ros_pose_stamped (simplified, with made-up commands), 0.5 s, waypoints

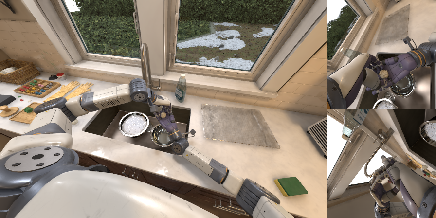R 499 169 1128, 30 36 88, 56 68 -47, 29, tips 56 104 74, 27 143 97, 4 153 102, -18 144 98, -40 121 88. L 481 176 1078, 0 0 -100, -77 63 0, 34, tips 15 -23 125, 21 -71 125, 4 -72 125, -13 -70 122, -28 -72 109. Base. Head 22 48. Camera 123 30 1549, 62 25 -74, 38 -93 0
right_pose: {position: {x: 0.4995, y: 0.1688, z: 1.1279}, orientation: {x: -0.228, y: 0.083, z: -0.326, w: 0.914}}
right_gripper: {position: 0.0292}
right_thumb: {thumb_x: 0.0557, thumb_y: 0.1040, thumb_z: 0.0743}
right_index: {index_x: 0.0267, index_y: 0.1432, index_z: 0.0967}
right_middle: {middle_x: 0.0041, middle_y: 0.1531, middle_z: 0.1021}
right_ring: {ring_x: -0.0179, ring_y: 0.1445, ring_z: 0.0977}
right_little: {little_x: -0.0396, little_y: 0.1207, little_z: 0.0881}
left_pose: {position: {x: 0.4809, y: 0.1757, z: 1.0777}, orientation: {x: 0.428, y: -0.904, z: 0.001, w: 0.001}}
left_gripper: {position: 0.0338}
left_thumb: {thumb_x: 0.0151, thumb_y: -0.0228, thumb_z: 0.1245}
left_index: {index_x: 0.0209, index_y: -0.0714, index_z: 0.1253}
left_middle: {middle_x: 0.0044, middle_y: -0.0719, middle_z: 0.1255}
left_ring: {ring_x: -0.0125, ring_y: -0.0699, ring_z: 0.1215}
left_little: {little_x: -0.0277, little_y: -0.0723, little_z: 0.1095}
base: {forward: 0.0000, left: 0.0000, turn_left: 0.000}
head: {pan: 0.385, tilt: 0.839}

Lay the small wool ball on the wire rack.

right_pose: {position: {x: 0.4995, y: 0.1688, z: 1.1280}, orientation: {x: -0.228, y: 0.083, z: -0.326, w: 0.914}}
right_gripper: {position: 0.0296}
right_thumb: {thumb_x: 0.0556, thumb_y: 0.1042, thumb_z: 0.0745}
right_index: {index_x: 0.0266, index_y: 0.1433, index_z: 0.0966}
right_middle: {middle_x: 0.0039, middle_y: 0.1536, middle_z: 0.1017}
right_ring: {ring_x: -0.0175, ring_y: 0.1448, ring_z: 0.0976}
right_little: {little_x: -0.0402, little_y: 0.1230, little_z: 0.0848}
left_pose: {position: {x: 0.4807, y: 0.1757, z: 1.0740}, orientation: {x: 0.428, y: -0.904, z: 0.001, w: 0.001}}
left_gripper: {position: 0.0243}
left_thumb: {thumb_x: 0.0152, thumb_y: -0.0268, thumb_z: 0.1244}
left_index: {index_x: 0.0209, index_y: -0.0668, index_z: 0.1254}
left_middle: {middle_x: 0.0044, middle_y: -0.0675, middle_z: 0.1255}
left_ring: {ring_x: -0.0125, ring_y: -0.0628, ring_z: 0.1216}
left_little: {little_x: -0.0279, little_y: -0.0649, little_z: 0.1095}
base: {forward: 0.0000, left: 0.0002, turn_left: 0.000}
